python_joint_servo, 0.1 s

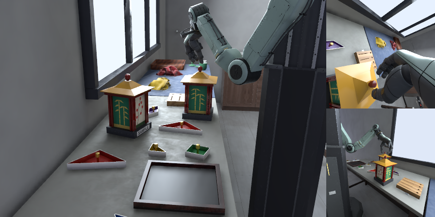R joints 116 25 110 -27 -99 -7, -261 -477 304, -30 25 -92, -64 -77 0, 43, tips 19 24 149, 31 86 150, 9 87 150, -13 50 74. Torso joints 748. Base. Camera 1120 59 515, -84 -44 -30, -47 88 0
arm.servo_j([2.021, 0.436, 1.914, -0.470, -1.728, -0.117])
arm.gripper.move(0.043)
arm.move_thumb(0.019, 0.024, 0.149)
arm.move_index(0.031, 0.086, 0.150)
arm.move_middle(0.009, 0.087, 0.150)
arm.move_ring(-0.013, 0.050, 0.074)
torso.move(0.748)
base.move(0.000, 0.000, 0.000)

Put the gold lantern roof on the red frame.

arm.servo_j([1.927, 0.436, 1.957, -0.531, -1.801, -0.082])
arm.gripper.move(0.062)
arm.move_thumb(0.019, 0.013, 0.149)
arm.move_index(0.031, 0.097, 0.150)
arm.move_middle(0.009, 0.097, 0.150)
arm.move_ring(-0.013, 0.049, 0.079)
